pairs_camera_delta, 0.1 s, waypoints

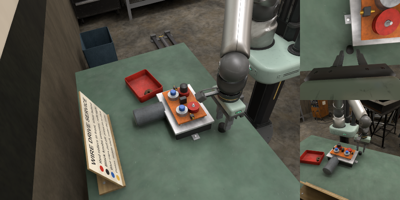R 242 70 736, 12 69 71, -29 -66 69, 39. Camera 648, -12 -69 -71

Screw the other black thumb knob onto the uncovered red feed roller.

position x=+2 y=+15 z=+16 rotation rx=+0.0 ry=+0.2 rz=+0.2
